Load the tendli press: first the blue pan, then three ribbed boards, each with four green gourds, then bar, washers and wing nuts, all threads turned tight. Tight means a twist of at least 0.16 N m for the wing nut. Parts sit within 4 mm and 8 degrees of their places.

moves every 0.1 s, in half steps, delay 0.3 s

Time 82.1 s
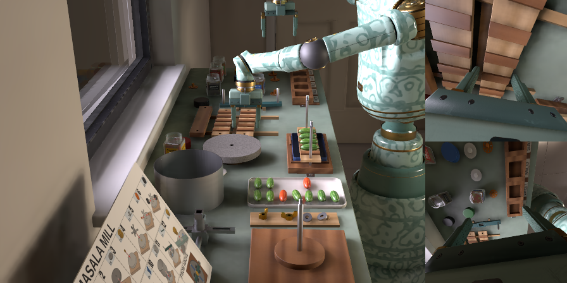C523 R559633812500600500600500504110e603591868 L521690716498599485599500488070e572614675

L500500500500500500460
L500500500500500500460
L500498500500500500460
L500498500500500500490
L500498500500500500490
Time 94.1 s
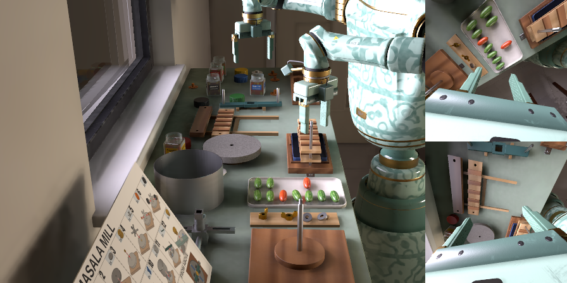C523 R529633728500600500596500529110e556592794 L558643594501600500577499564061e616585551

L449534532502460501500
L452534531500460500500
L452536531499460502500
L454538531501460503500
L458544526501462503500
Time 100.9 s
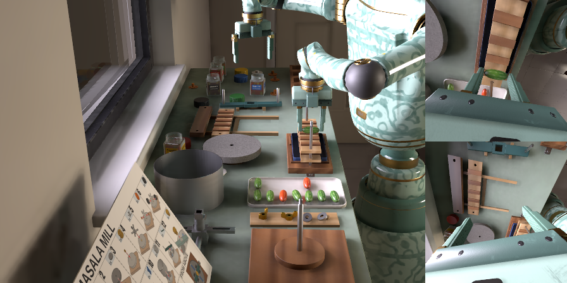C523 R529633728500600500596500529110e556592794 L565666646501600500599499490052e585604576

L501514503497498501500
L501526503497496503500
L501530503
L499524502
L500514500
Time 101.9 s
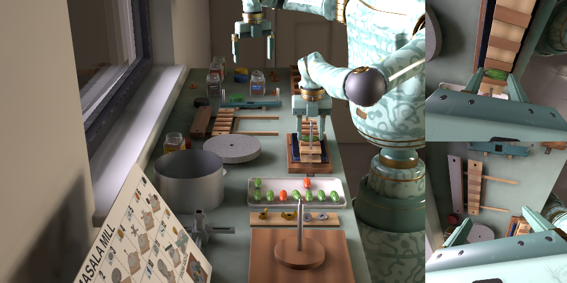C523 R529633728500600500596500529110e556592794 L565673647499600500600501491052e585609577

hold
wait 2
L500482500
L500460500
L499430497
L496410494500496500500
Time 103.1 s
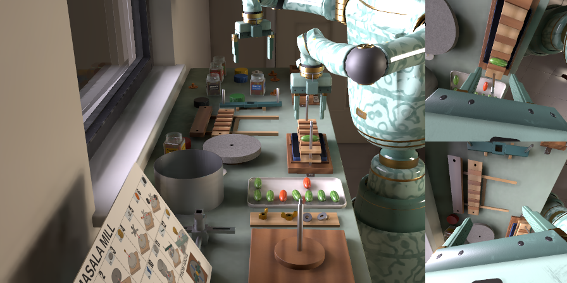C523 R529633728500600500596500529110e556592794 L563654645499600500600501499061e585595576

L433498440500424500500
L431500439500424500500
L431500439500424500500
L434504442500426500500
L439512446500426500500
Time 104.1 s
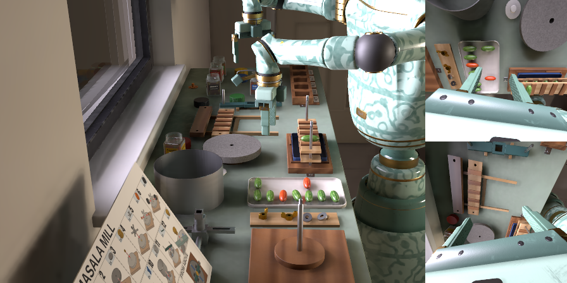C523 R529633728500600500596500529110e556592794 L531653616501600500526500597061e588587572

L487596489
L497580497
L501554503
L501528503
hold
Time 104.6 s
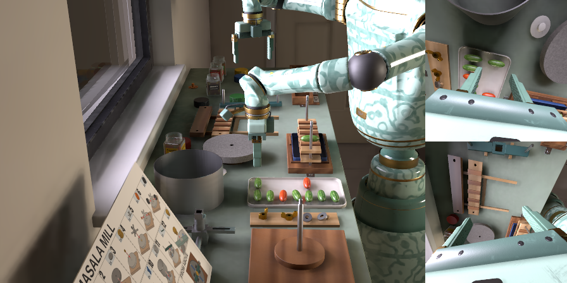C523 R529633728500600500596500529110e556592794 L524674610501600499508500600061e585598576

L502500501502500501500
hold
L502502501
L502514501
L504528501500498500500
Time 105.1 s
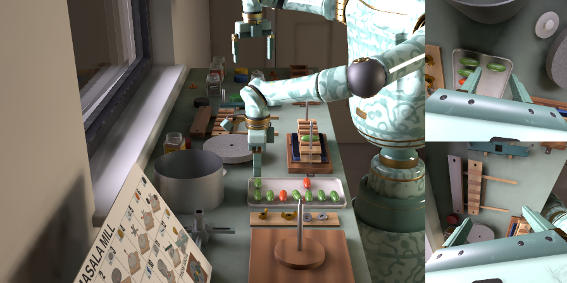C523 R529633728500600500596500529110e556592794 L524679610500600500509500600061e585603577

L504538501
L502540501500498500500
L502534501
L502524501
L502512501
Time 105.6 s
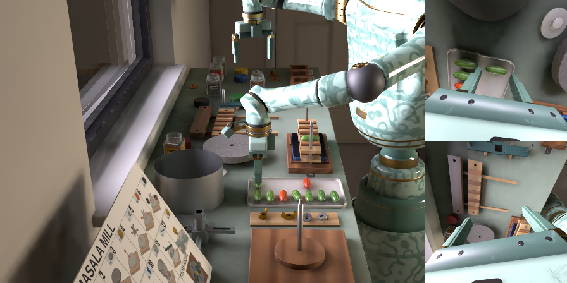C523 R529633728500600500596500529110e556592794 L524685610500600500508500600061e585606577

hold
hold
L500498500500500500497
hold
hold
L502498501500500500497
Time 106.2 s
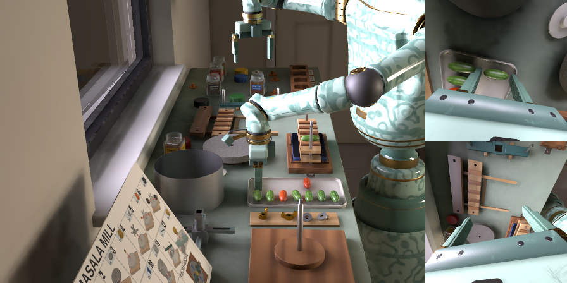C523 R529633728500600500596500529110e556592794 L524690611500600500508500600061e585609579

hold
L500500500500500500497
hold
L500500500500500500497
hold
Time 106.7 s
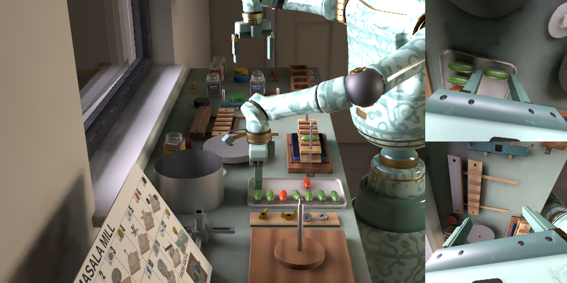C523 R529633728500600500596500529110e556592794 L524690611500600500508500600055e585609579

hold
hold
L502500501500500500497
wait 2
L501482498
L501460498
L500428500
L503406503
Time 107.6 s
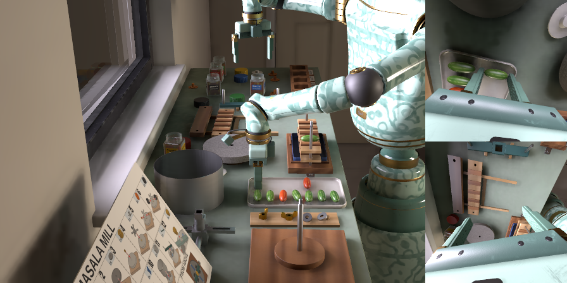C523 R529633728500600500596500529110e556592794 L524690611501600500508500600051e585609579

L509394510
L517400517500506500500
L531424531500530500500
L546450548498554499500e505468493
L559476564498570499500e504484495
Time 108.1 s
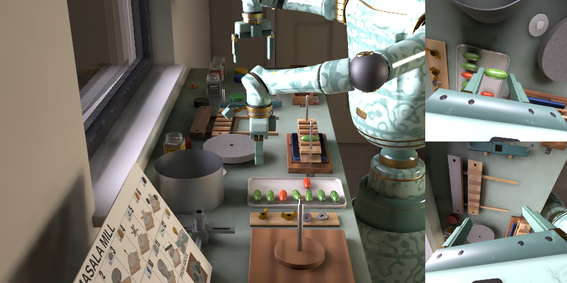C523 R529633728500600500596500529110e556592794 L525668612500600500508500600051e586599575

L566490573500576500500
L571498577500578500500
L573500578500578500500
L573500578500578500500
L570500579500576500500
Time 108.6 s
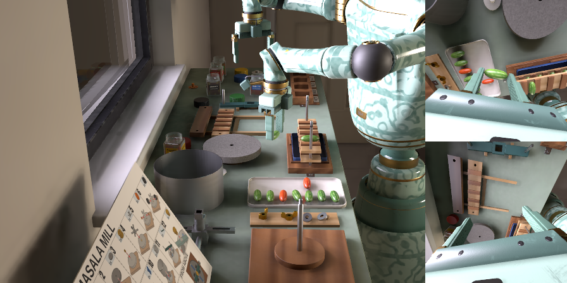C523 R529633728500600500596500529110e556592794 L538659626500600500558500582051e587592573

L570500579498576499500
L571502577498574499500
L565510570500570500500
L554520560500560500500
L535532537501536498500
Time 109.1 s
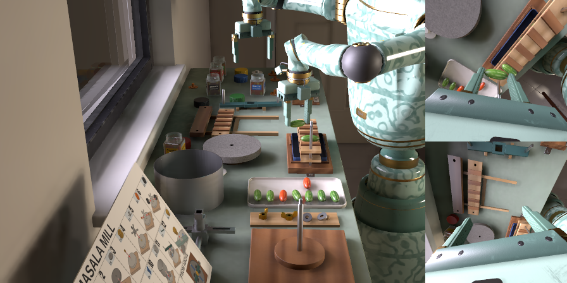C523 R529633728500600500596500529110e556592794 L557659647499600499597501525051e583594578

L514536514
L504526501
L500510500502500501500
L500500500
hold
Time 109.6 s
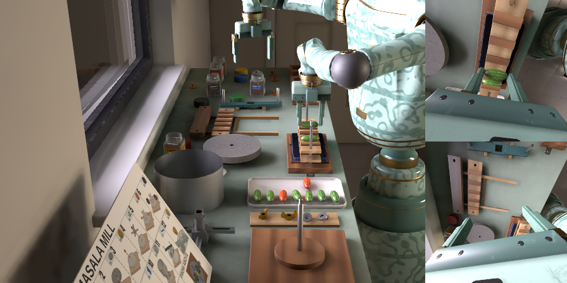C523 R529633728500600500596500529110e556592794 L566665657500600499599500490051e578600586

L500500500
L500512500498498499500
L500524500
L500528500
L501522498
L501512498
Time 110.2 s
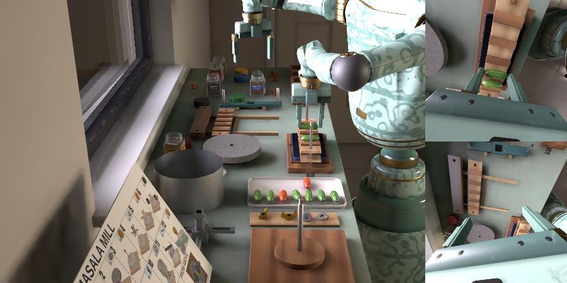C523 R529633728500600500596500529110e556592794 L566668657500600500600500490051e579602586

L500504500
hold
hold
hold
hold
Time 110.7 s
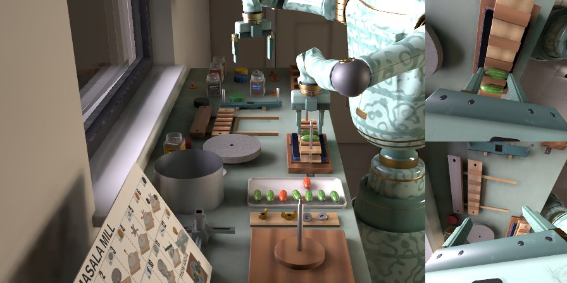C523 R529633728500600500596500529110e556592794 L566672657500600499600500490051e579605587

L500500500499500502510
hold
L502500501500500500500
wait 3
L501480498e501492498
L501458498
L500428500
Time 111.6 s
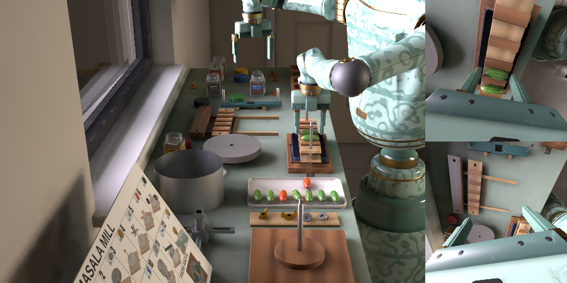C523 R529633728500600500596500529110e556592794 L566673657500600499600500490061e579605587

L501408496500498500500
L502408479500486500500
L503428454500470500500
L502460423500450500500
L500484401501434498500e561478421
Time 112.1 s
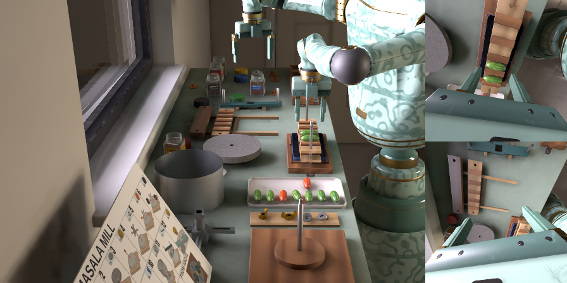C523 R529633728500600500596500529110e556591794 L566662657499600499600501491061e578596586

L499498390501426498500e570494418
L498500388500424500500
L498500388500424500500
L500500389501424498500
L499504390499424497500
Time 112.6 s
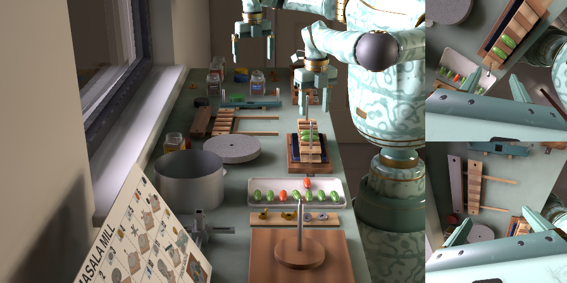C523 R529633728500600500596500529110e556592794 L566649640500600500595501531061e591585569

L498508394498424499500
L496518404500424500500
L498532416500428500500
L500556429500448500500
L499576442498470499500
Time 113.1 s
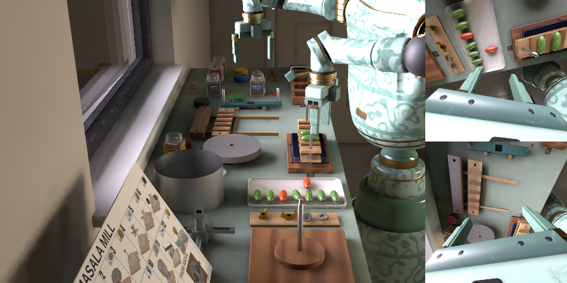C523 R529633728500600500596500529110e556592794 L566650611500600500554500584061e612585553

L498592461
L499596480
L500580494
L500556500
L499528502
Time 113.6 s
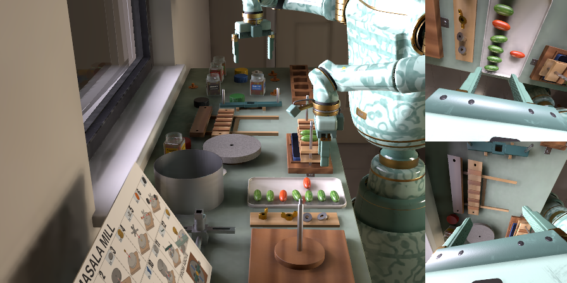C523 R529633728500600500596500529110e556592794 L565663591500600500509500600061e622592549

hold
hold
hold
hold
L499516502502498501500
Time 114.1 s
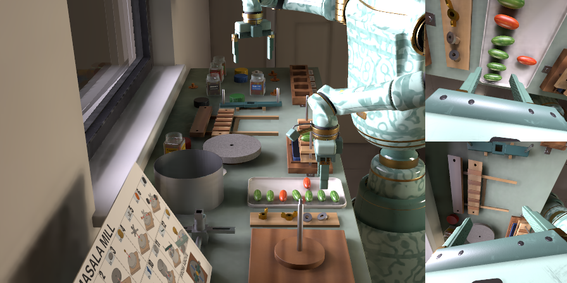C523 R529633728500600500596500529110e556592794 L565679590500600500510500600061e620599549

L499532502
L499544502500498500500
L499544502
L500536500
L500524500
L500512500
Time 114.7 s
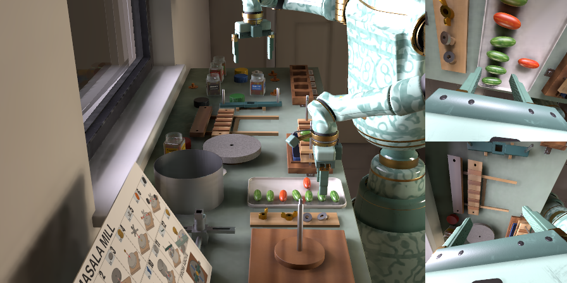C523 R529633728500600500596500529110e556592794 L565685590500600500509500600061e619602550

hold
hold
L502498501499500502497
hold
L502500501500500500497
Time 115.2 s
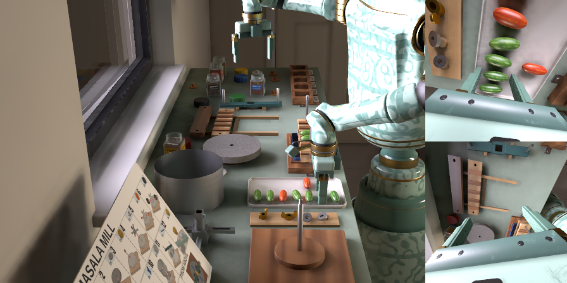C523 R529633728500600500596500529110e556592794 L565691590500600500509500600061e618605551

hold
L500500500500500500497
hold
L500498500500500500497
hold
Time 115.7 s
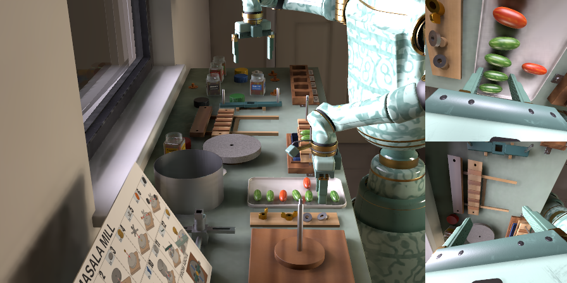C523 R529633728500600500596500529110e556592794 L565691590500600500509500600054e618605551

hold
hold
L502500501500500500497
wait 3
L500482500
L501460498
L501430498
L502408501
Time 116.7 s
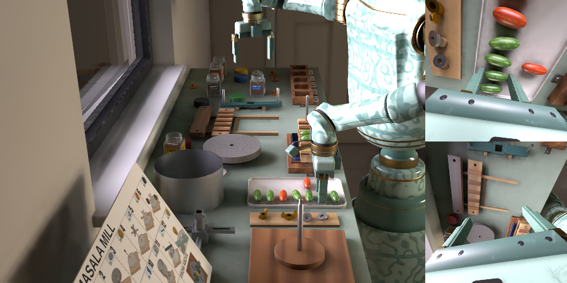C523 R529633728500600500596500529110e556592794 L565690590500600500509500600051e618605551

L502394501e517444489
L503390503
L502392511
L501398524501504498500
L504410546501520498500
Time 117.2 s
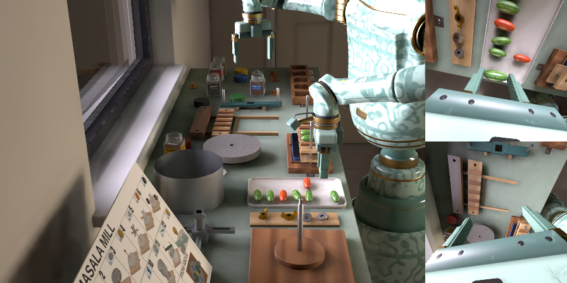C523 R529633728500600500596500529110e556592794 L565669590499600500508500600051e622596549

L504426566498538499500
L504450585498554499500
L504470596498566499500
L505486605500570500500
L505496609500566500500
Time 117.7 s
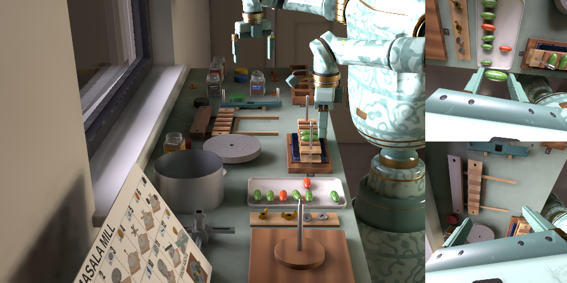C523 R529633728500600500596500529110e556592794 L565646601499600500526501596051e619584550

L505500609500564500500
L503498608500564500500
L504498607500564500500
L503500608502564501500
L504508607502566501500
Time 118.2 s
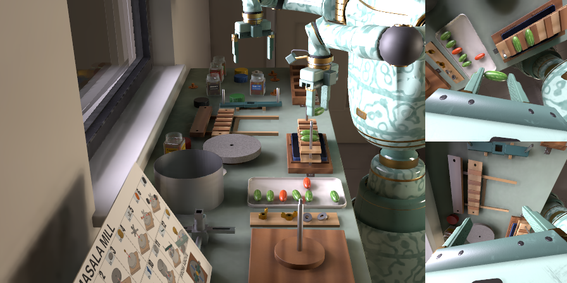C523 R529633728500600500596500529110e556592794 L566644629500600499577501564051e599580562

L503516604500568500500
L503534593500564500500
L501552580502554501500
L501574558502532501500e473576552
L500586539e486580535
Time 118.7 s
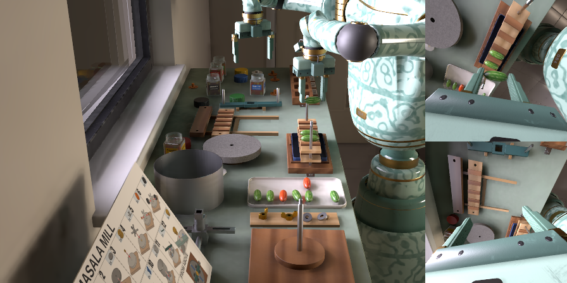C523 R529633728500600500596500529110e556592794 L567646656499600498600501509051e580583583

L501574520
L500554506
L500528500
L501510498
hold
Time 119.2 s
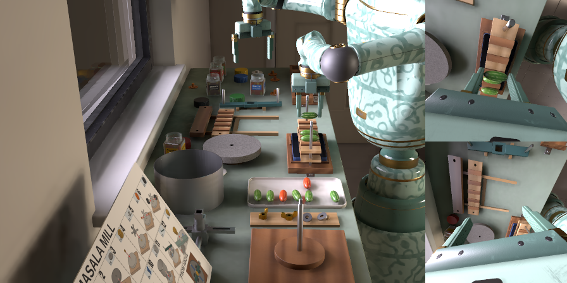C523 R529633728500600500596500529110e556592794 L567663668499600499599500489051e574599596

hold
L500510500
L499520502500502500500
L499526502
L501526503
L501522503502500501500
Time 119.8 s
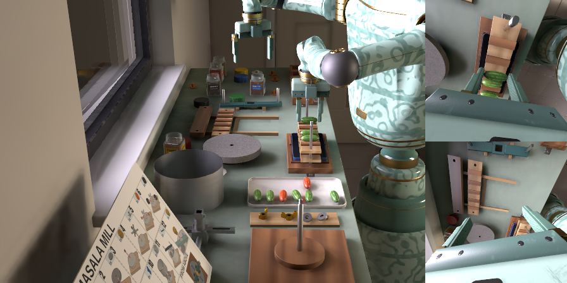C523 R529633728500600500596500529110e556592794 L567667668499600499599501490051e574603596

L502516501
L500508500
hold
hold
L501502498500500500510
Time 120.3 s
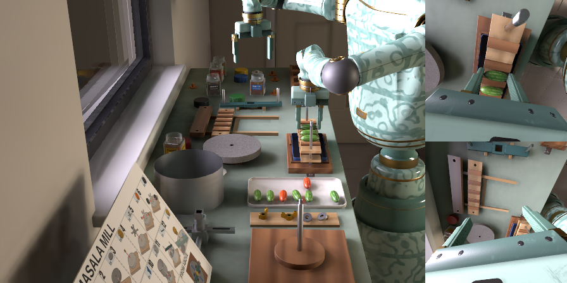C523 R529633728500600500596500529110e556592794 L567673668499600500599501489051e575608597

hold
hold
hold
hold
hold
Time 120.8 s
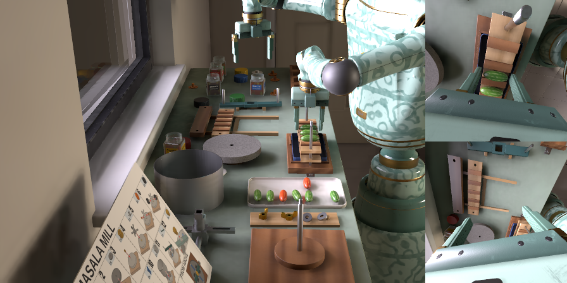C523 R529633728500600500596500529110e556592794 L567674668499600500599501489061e575608597

L500480500
L500458500
L500428494
L499410485e500434483
L497404464500490500500e510428463
L496416445498476499500e521430446
L492438422499456497500
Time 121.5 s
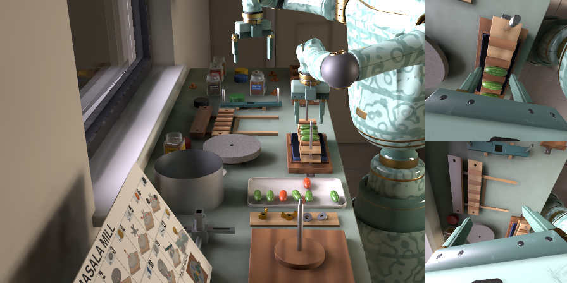C523 R529633728500600500596500529110e556592794 L567668668499600500599501489061e574602596

L489458406501438498500
L487480394501432498500
L486492392500434500500
L487498390498436499500
L487500390498438499500
